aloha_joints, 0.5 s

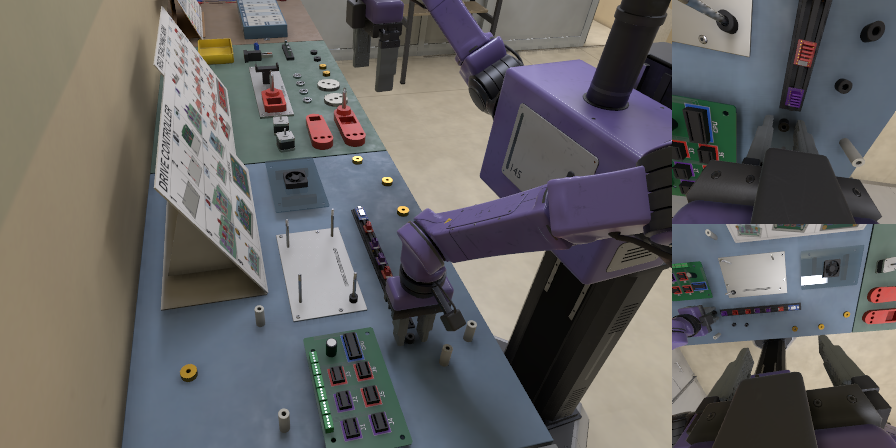R joints 151 47 70 104 4 -134 105, 381 -187 359, 0 0 -100, 0 -100 0, 94. L joints 134 21 38 121 -47 -54 -13, 402 107 20, 0 0 -100, -100 10 0, 31. Torso joints 656. Base. Camera 707 562 696, -26 -72 -64, -95 32 3
[2.345, 0.364, 0.660, 2.108, -0.818, -0.947, -0.223, 0.33, 2.629, 0.813, 1.215, 1.811, 0.078, -2.331, 1.837, 1.00, 0.656, 0.000, 0.000, 0.000]

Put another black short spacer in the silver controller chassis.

[2.330, 0.365, 0.653, 2.105, -0.831, -0.929, -0.228, 0.00, 2.629, 0.813, 1.215, 1.811, 0.078, -2.331, 1.837, 1.00, 0.656, 0.000, 0.000, 0.000]
